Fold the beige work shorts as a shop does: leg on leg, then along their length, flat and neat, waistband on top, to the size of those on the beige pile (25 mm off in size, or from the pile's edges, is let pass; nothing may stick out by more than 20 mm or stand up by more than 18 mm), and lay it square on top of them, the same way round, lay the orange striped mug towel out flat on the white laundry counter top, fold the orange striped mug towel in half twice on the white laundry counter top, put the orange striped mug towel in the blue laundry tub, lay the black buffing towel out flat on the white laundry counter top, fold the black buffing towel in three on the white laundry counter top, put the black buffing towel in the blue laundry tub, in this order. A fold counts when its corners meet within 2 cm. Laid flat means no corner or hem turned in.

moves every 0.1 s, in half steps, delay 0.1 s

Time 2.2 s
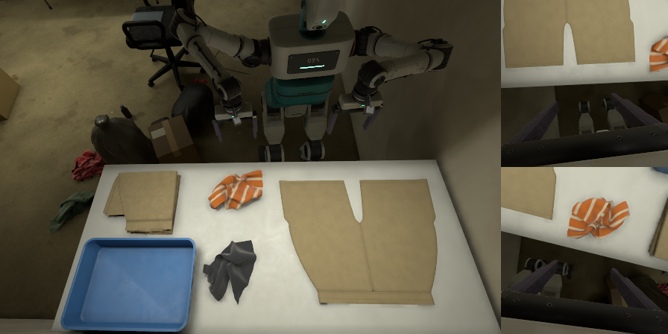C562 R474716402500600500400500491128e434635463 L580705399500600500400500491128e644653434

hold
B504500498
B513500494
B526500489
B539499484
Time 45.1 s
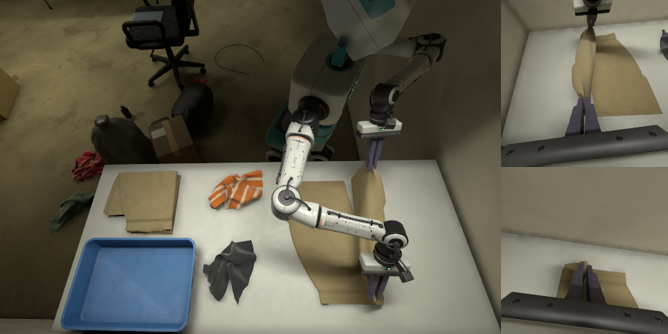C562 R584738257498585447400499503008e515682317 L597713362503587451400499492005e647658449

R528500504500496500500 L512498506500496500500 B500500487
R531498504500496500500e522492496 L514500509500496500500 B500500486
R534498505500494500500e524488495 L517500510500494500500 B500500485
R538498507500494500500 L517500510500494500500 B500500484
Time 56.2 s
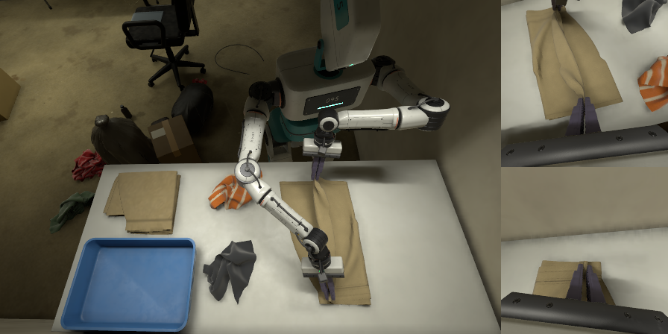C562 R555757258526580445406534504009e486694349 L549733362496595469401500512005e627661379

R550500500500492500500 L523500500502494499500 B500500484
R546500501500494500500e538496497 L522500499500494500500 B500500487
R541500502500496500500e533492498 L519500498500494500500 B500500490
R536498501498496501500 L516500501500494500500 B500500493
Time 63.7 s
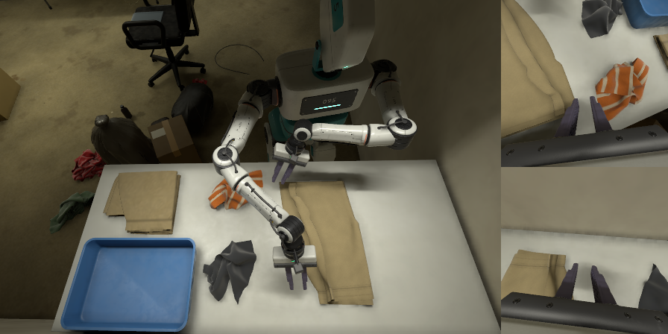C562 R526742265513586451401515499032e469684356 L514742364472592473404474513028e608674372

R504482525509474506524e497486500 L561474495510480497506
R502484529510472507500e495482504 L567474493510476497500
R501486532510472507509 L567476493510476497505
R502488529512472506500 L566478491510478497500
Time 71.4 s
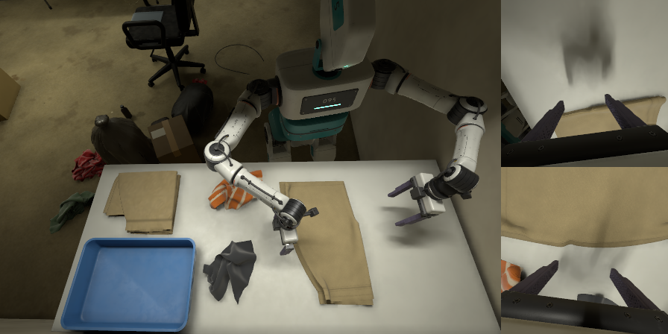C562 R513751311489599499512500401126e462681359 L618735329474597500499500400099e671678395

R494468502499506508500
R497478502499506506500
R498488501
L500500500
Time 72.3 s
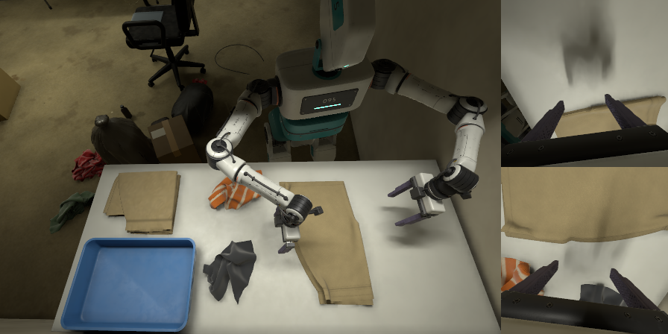C562 R513744310483599498507499400126e465676358 L618735329474597500499500400099e671678395

R574482452486504491460
R576484448484504492467
R574486445483502490471
R570490443483502490500
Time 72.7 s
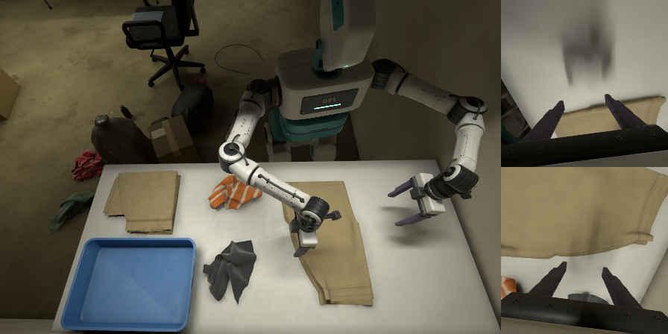C562 R528740301489599489504489401085e476676354 L618735329474597500499500400099e671678395

R567494443483502490482e550498493
R561496442483502490500e546500495
R557496440483502490485e548502497
R552500436483502490500
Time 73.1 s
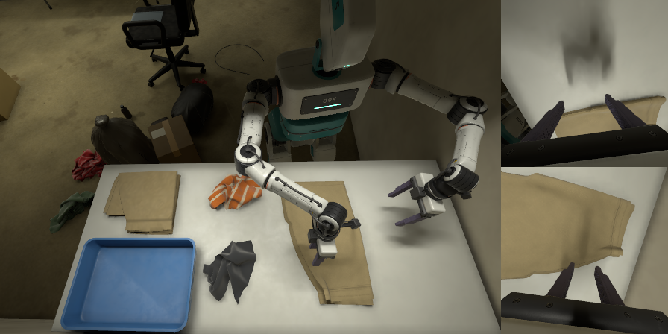C562 R543739288495597477501477403049e489676352 L618735329474597500499500400099e671678395

R547504435482502493486
R542516436480500497500
R540528433479500498488
R536540428479500498500
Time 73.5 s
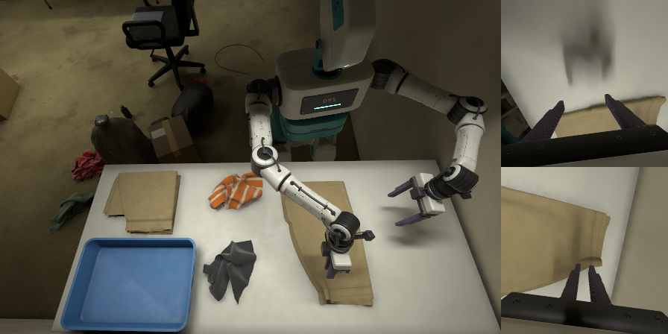C562 R554740274499594465499465406020e502678351 L618735329474597500499500400099e671678395

R532548429480500500494
R521540444483500500500
R514528459487500500500
R505520474491500502500e572520529
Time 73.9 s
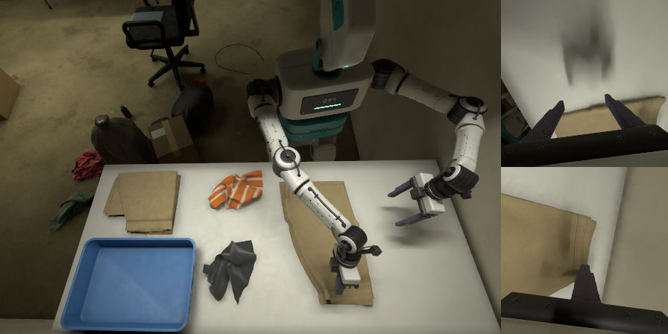C562 R561749260499589453498453411000e519686354 L618735329474597500499500400099e671678395

R502516489e538512517
R495512494
R491516494e490506497
R490516497e474506492
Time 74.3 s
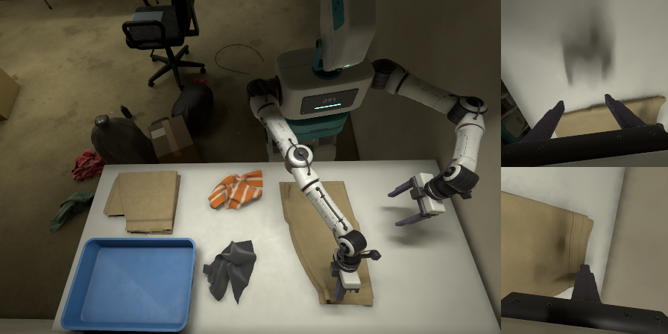C562 R561753257499587450499450413000e529689358 L618735329474597500499500400099e671678395

R488512497500500500500e464506489
R486510498e464504489
R484510499
R483510500
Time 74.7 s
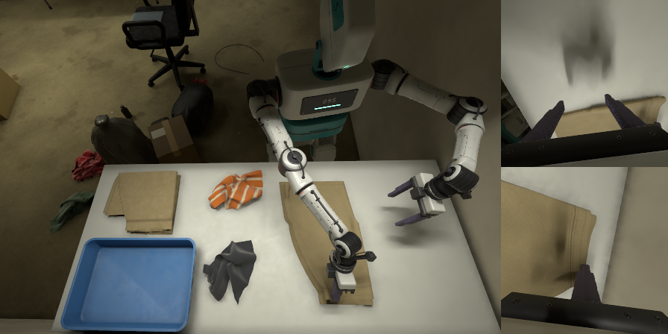C562 R558756256499587450499450413000e522690355 L618734329474597500499500400099e671678395

R483510500
R480506500
R480504500
R480504500
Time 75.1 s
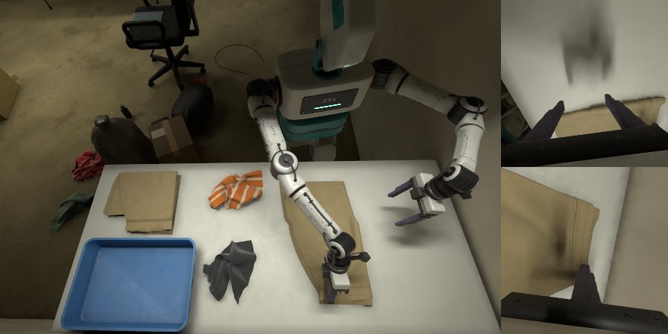C562 R554758256499587450499450413000e515691353 L618735329474597500499500400099e671678395

R486502501
R490502500
hold
R498500501
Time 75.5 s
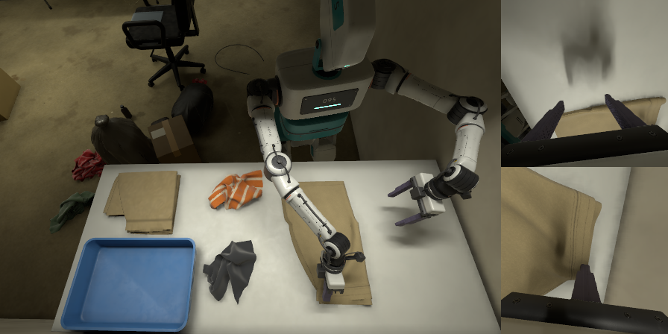C562 R551758256499587450499450413000e510691352 L618735329474597500499500400099e671678395

hold
hold
R500502500
R500506500
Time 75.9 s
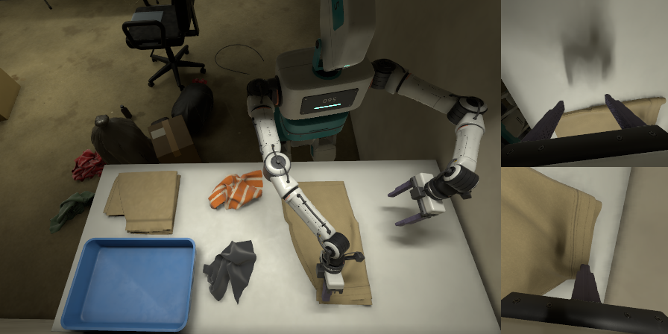C562 R551758257499587450499450413000e510691352 L618735329474597500499500400099e671678395

R500508500
R500508500
R500510500
R500510500
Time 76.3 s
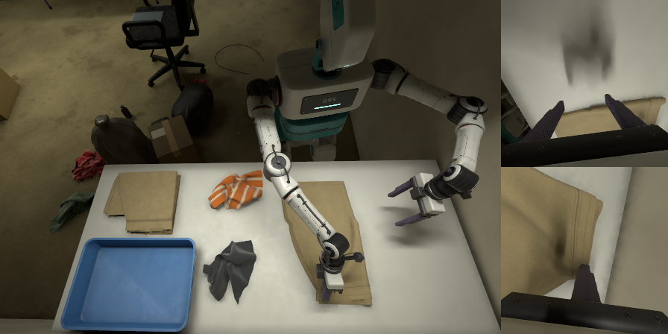C562 R551759256499587450499450413000e510691352 L618735329474597500499500400099e671678395

R500510500
hold
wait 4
R501490504
R500468510502500499510
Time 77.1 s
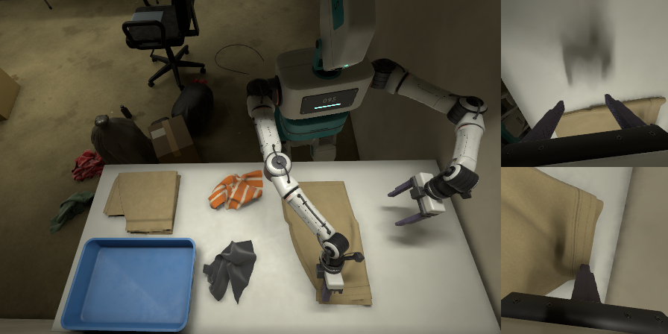C562 R551759256499586450499450414000e511692353 L618735329474597500499500400099e671678395

R497456520506500498507
R494452532510500500513
R493462550513500500500
R486470565517500500522
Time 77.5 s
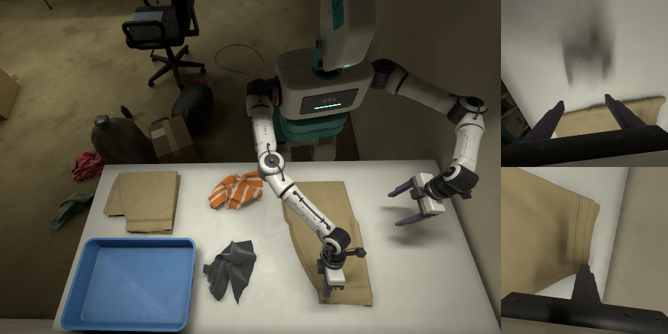C562 R550751261499588453499453412000e504687351 L618735329474597500499500400099e671678395

R480478580519500498500e434474499 Le500500500
R475480591517500500512
R474486599518500501500
R474488602520500500508
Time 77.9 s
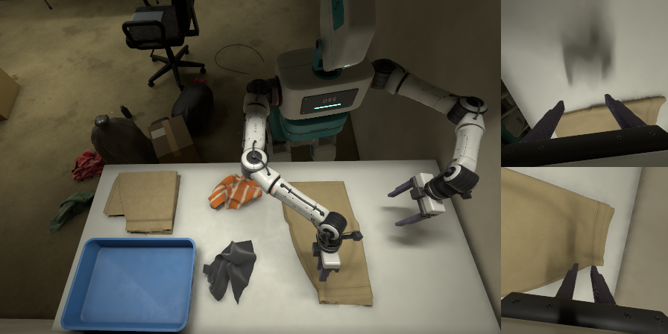C562 R547746278500593463498463407031e489681351 L618735329474597500499500400099e671678395

R475492604520500500500
R475494601520500500500e445492513
R479498598517500500500e452492513
R482502596516500501500e460492513
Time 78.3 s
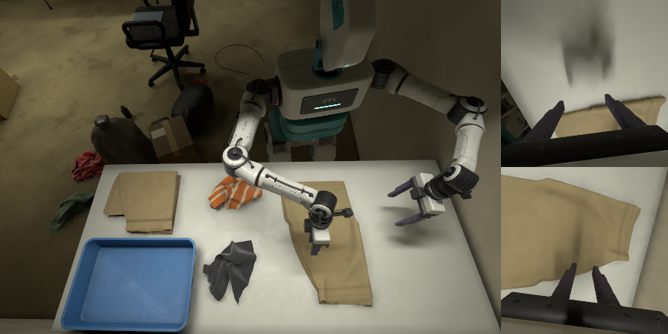C562 R541743300500597476499476403039e476680354 L618735329474597500499500400099e671678395

R484504599514498502500
R487504602513498500503
R487504607513498500500
R487506607513498500500
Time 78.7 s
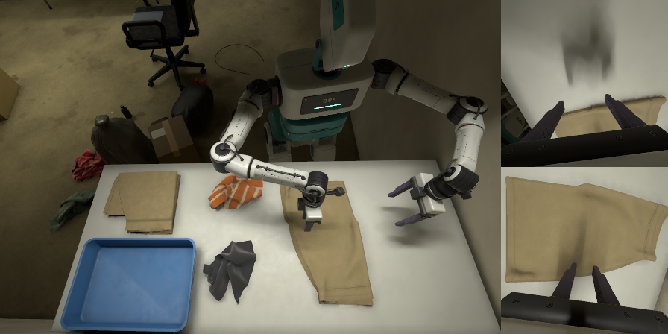C562 R538744322500599484500484401039e467679357 L618735329474597500499500400099e671678395

R487510602513498500500
R487510597513500500500e480500510
R487512587513500500500
R486514575513498500500
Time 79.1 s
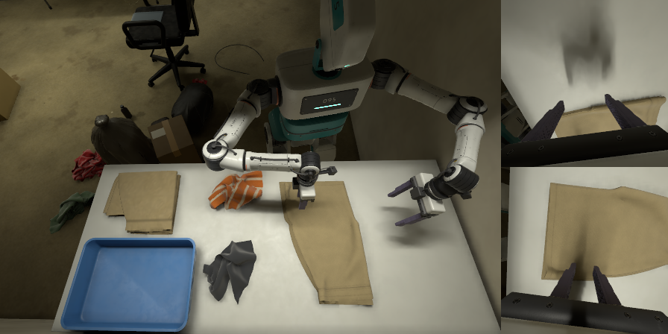C562 R536745342500600491501491400042e461680360 L618735329474597500499500400099e671678395

R484522559513498500500
R484528539510498500500
R488538524
R488544511
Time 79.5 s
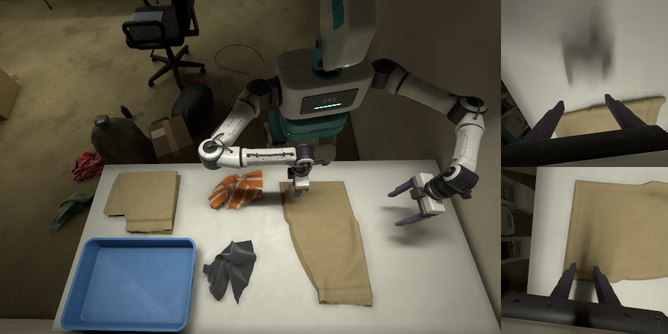C562 R532750358500600500502500400042e457682362 L618735329474597500499500400099e671678395

R489530506
R491512502
R487508500
R482510499
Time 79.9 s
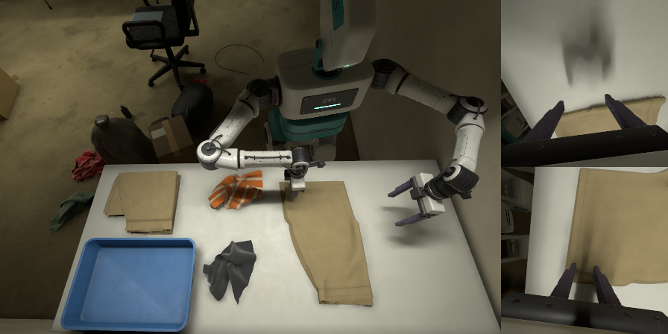C562 R530756359500600500502500400042e454686363 L618735329474597500499500400099e671678395

R480510500
R480508500
R480508500500500500497
R480508500
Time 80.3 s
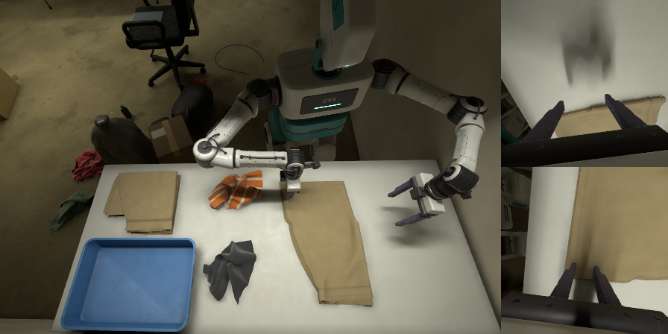C562 R526758359500600501502501400042e451687366 L618735329474597500499500400099e671678395

R486506501
R490504500500500500509
hold
hold
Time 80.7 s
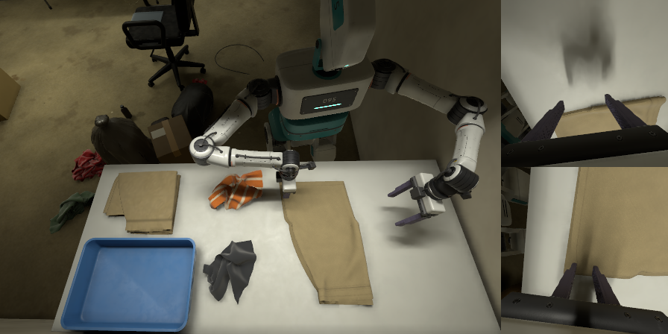C562 R522759359501600500502500400039e447687368 L618735329474597500499500400099e671678395

R500500500
hold
hold
hold
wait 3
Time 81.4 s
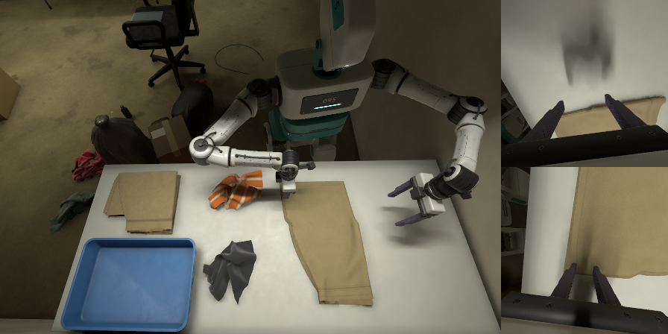C562 R522759359500600501502501400041e447687369 L618735329474597500499500400099e671678395

hold
R500502500
R500504500
R500506500
R500508500
R500508500
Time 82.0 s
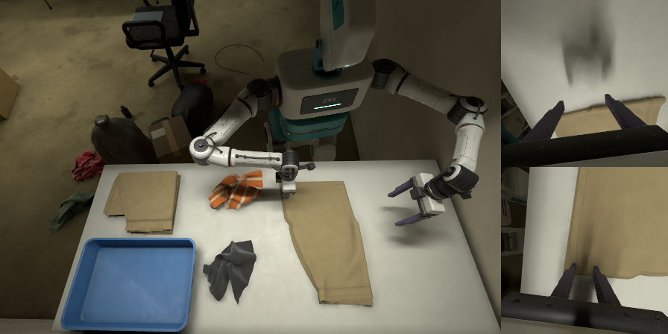C562 R522760359500600501502501400041e447688369 L618735329474597500499500400099e671678395

hold
R500504500
hold
R500506500
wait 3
R500490500500500500503 L487504492501500502496
R499474498500502500508 L472510486501500504487
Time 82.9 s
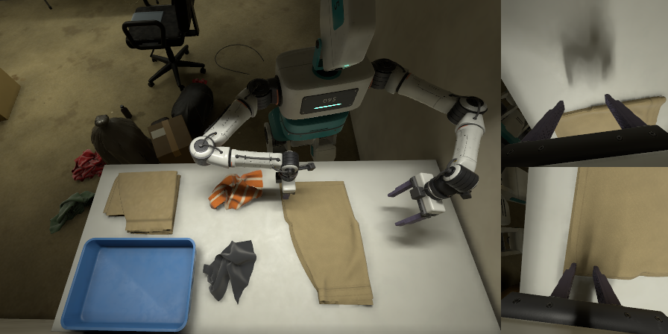C562 R522761359501600500502500400041e447688369 L618735329474597500499500400099e671678395

R501460494 L460516480499500506500
R503454490500500503513 L452518476499500506487
R504462482499500508500 L452518479500500507500
R505476474500502513505 L456518485499500506497
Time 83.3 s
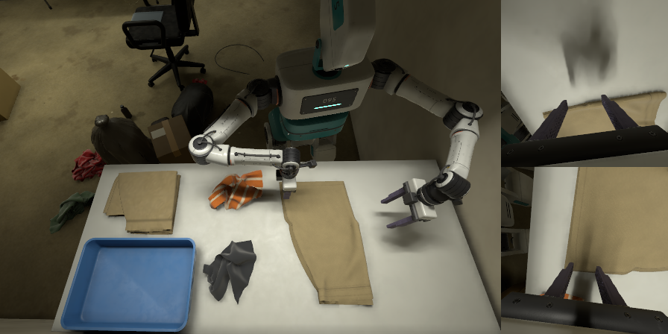C562 R522753358500600500502500400054e448685368 L610738325471596500499500400082e666680390

R509484458501502514500 L463518490499500506500
R510486447500502517506 L466518491499500506497
R515488436500502517500 L467516490
R519490431499502516505 L468516494500500503497
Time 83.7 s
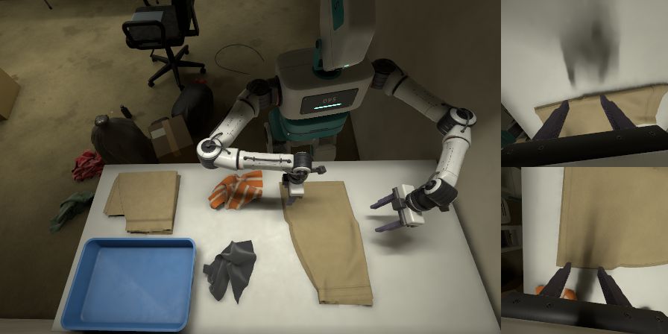C562 R524749349489599501500501400065e457682361 L601742322466594501498500400076e662683387

R517492430498502517500e562484473 L469518496501500504500
R517494432498502517500e565482477 L468520494499500506500
R517500440498500517500 L468522494
R515508446496500515500 L468524494500500503500
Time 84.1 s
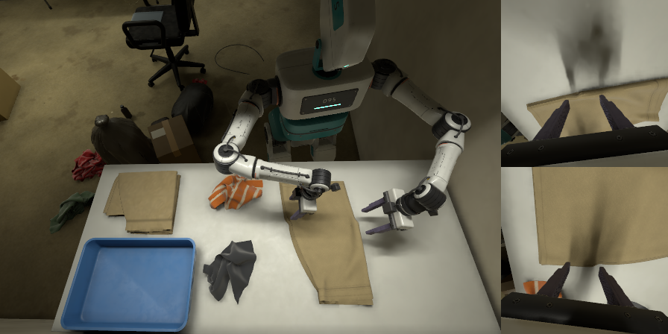C562 R528747334476597502498501400070e472679355 L594746321464593501498500400073e658686384

R511524452498500514500 L469528496
R512536456500500513503 L472532496
R510538467498500511500 L475528496
R508530477498500507500 L483520498
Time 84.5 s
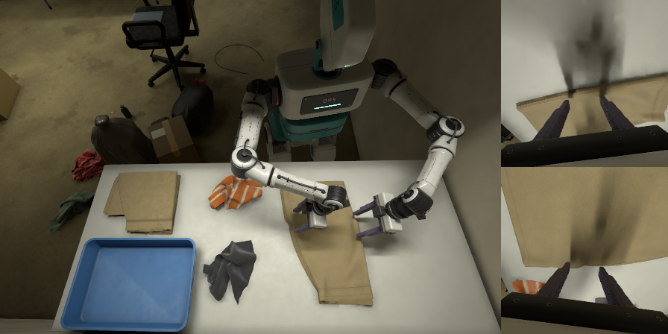C562 R530751323465594502498501400070e485681352 L587752320462593501498500400073e654689382

R502516489 L492510499
R500504497
L500500500
hold
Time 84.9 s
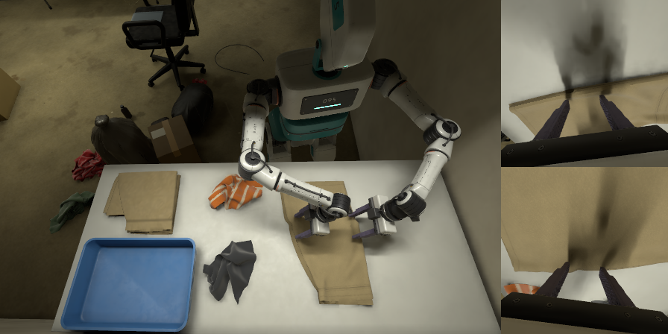C562 R531755320462593502498501400073e489683351 L585755319463593501498500400073e653690381

hold
hold
R500506500 L500504500
R500510500 L500510500
R500512500 L500512500
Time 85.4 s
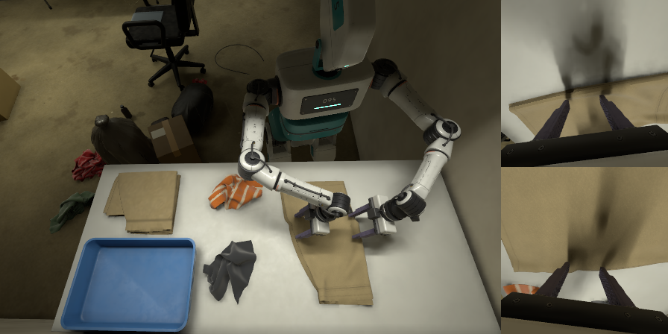C562 R531756320463593501498500400073e489683351 L585755319462593500498500400073e653690381

R500512500 L500510500
R500512500 L500510500
R500510500 L500512500500500500497
R500506500
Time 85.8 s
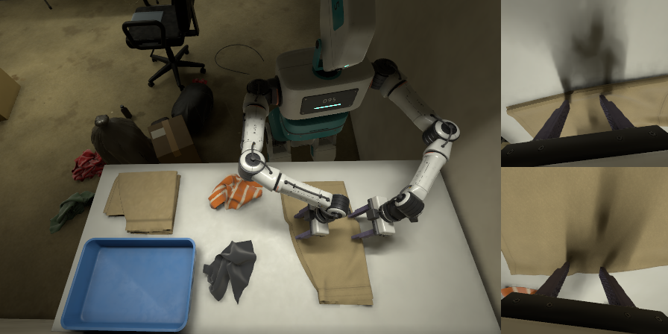C562 R531758320463593501498500400073e489685351 L585757319462593501498500400073e653692381

hold
R500500500500500500497 L500500500500498500496
R500500500500500500509
L500500500
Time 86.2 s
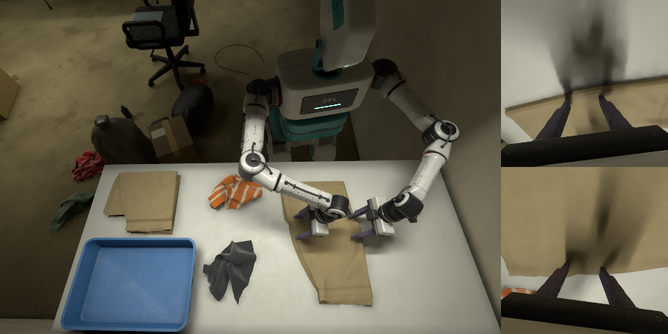C562 R531759320463593501498500400073e490685351 L585758319462593500499500400069e653692381

hold
R500500500500500500490
L500500500500502500503
hold
L500500500500500500500
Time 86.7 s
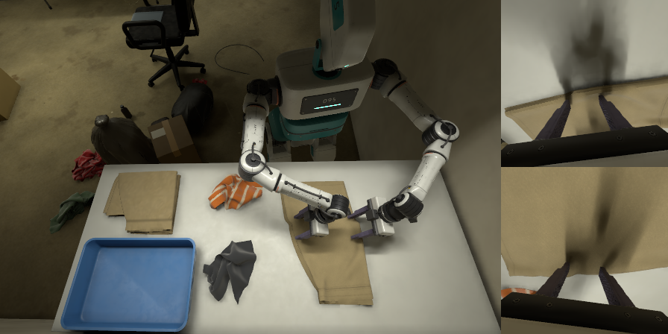C562 R531759320463593501498500400072e490685351 L585758319462593501498500400069e653692381

R500500500500500500504
L500500500500500500497
L500500500500500500490
R500502500 L500502500500500500490
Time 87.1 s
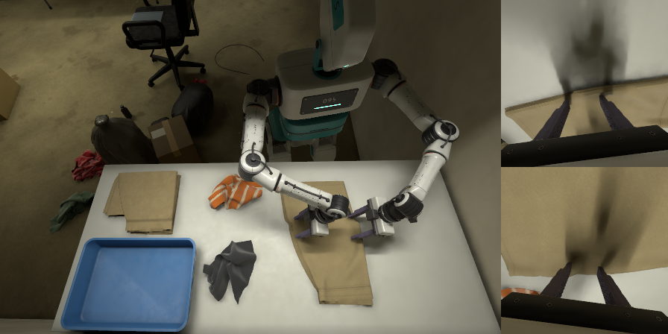C562 R531759320463593501498500400066e490685351 L585758319462593501498500400072e653692381

R500504500 L500504500
R500504500 L500508500500500500509
R500504500 L500508500
R500504500 L500508500
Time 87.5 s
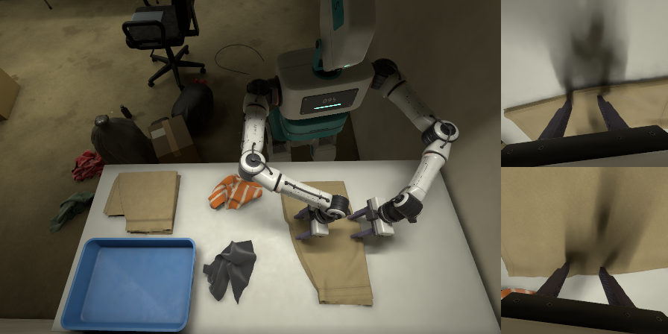C562 R531760320463593501498500400072e490685351 L585759319462593500498500400062e652693381

R500504500 L500506500
R500504500 L500506500
R500506500 L500506500
L500506500
R500506500 L500508500
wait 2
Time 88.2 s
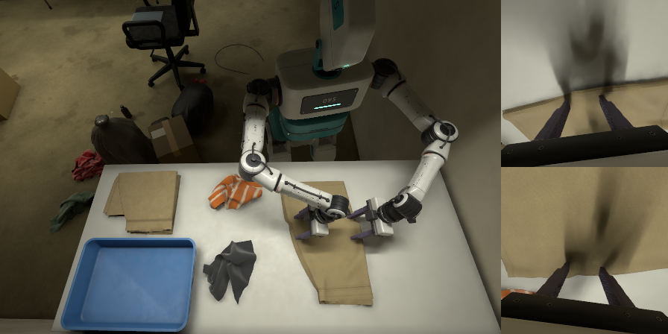C562 R531760320462593501498500400072e490686351 L585760319462593500498500400071e652693381

hold
R500508500
R500508500500498500490 L500508500500500500490
R500508500500498500490 L500508500500500500490
R500508500500500500490 L500508500502500499490
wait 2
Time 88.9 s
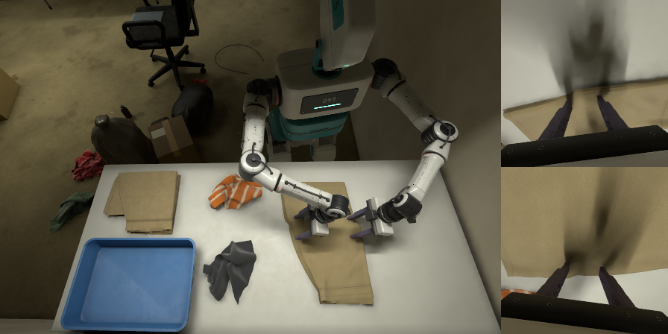C562 R531760320462593500498500400068e490686351 L585760319462593500498500400062e652693381

hold
R497508500500500500492 L500508500500500500493
hold
R500506500 L500510500
L500510500502500499504
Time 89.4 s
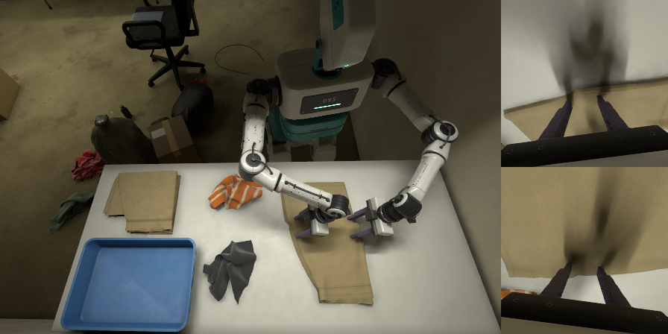C562 R532760320462593500498500400062e490686351 L585760319462593500498499400061e652693381

R499508498
hold
R499508498502500499492 L501510502500500500492
hold
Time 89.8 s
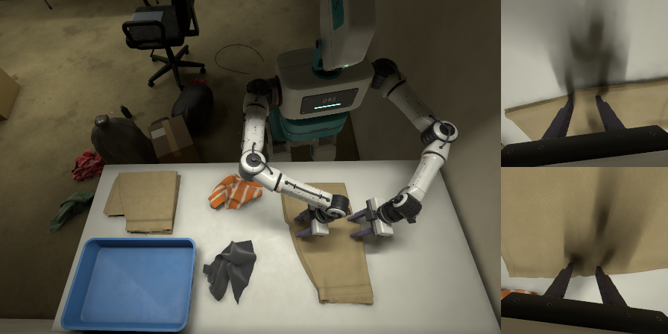C562 R532760320462593500498500400054e490686351 L585760319462593500498499400055e652693381

hold
hold
L500512500
R497508500
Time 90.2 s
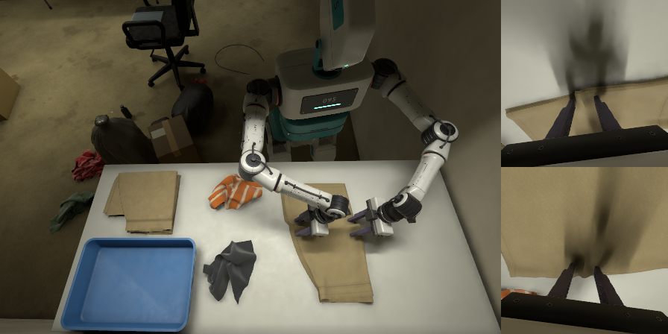C562 R532760320463593501498500400047e490686351 L585760319462593500498499400047e653693381

R497510500500500500490 L500512500502500499490
R497510500501500502490 L500512500502500499490
R497508500501500502490 L501510502
hold
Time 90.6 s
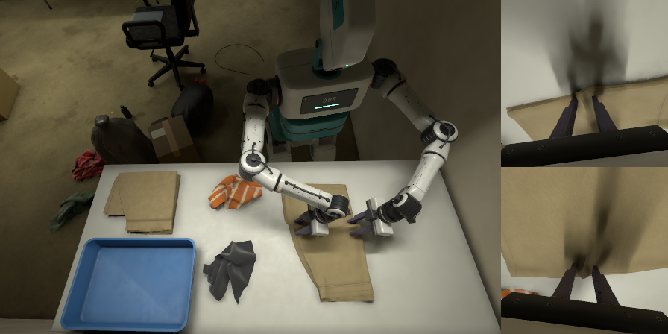C562 R531760320462593501498500400037e490686351 L585760319462593500498499400038e652693381

R498510501500500500493 L501512502502500499493
hold
hold
R499508498502500499504
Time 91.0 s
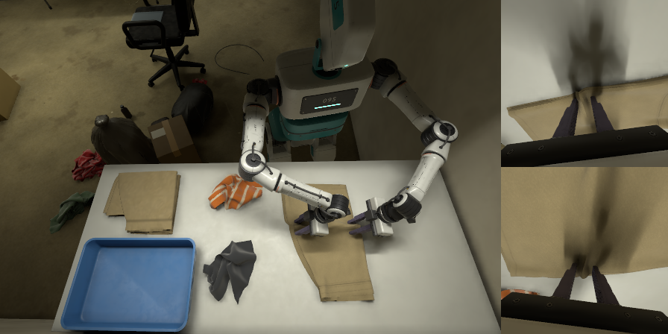C562 R531760320462593500498500400037e490686351 L585760319462593500498499400031e652693381

hold
hold
R498510501
R498510501501500502490
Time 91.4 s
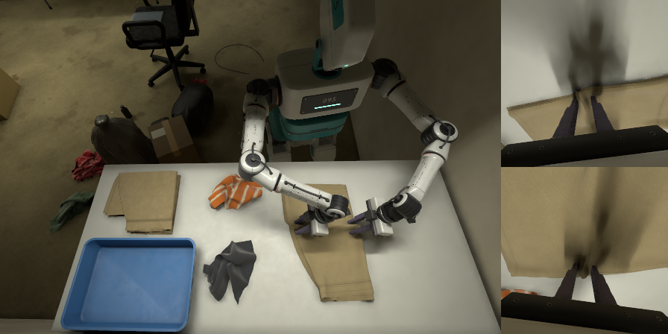C562 R531760320463593501498500400032e490686351 L585760319462593500498499400031e652693381

R499510498501500502490 L501512502502500499490
R499510498500500500490 L501512502502500499490
L501512502502500499490
R498510501
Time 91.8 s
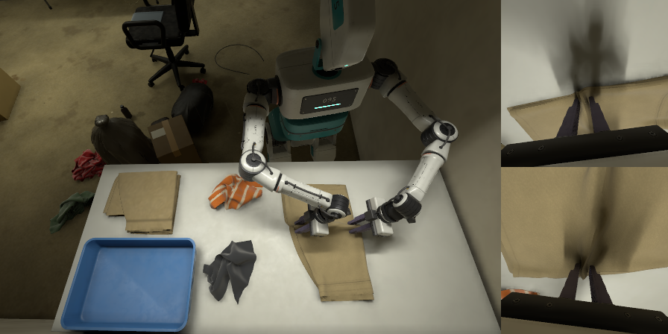C562 R531760320462593500498500400023e490686351 L584760319462593500498499400022e652693381

R498510501503500500492 L500512500502500499492
hold
R499510498500500500500
hold
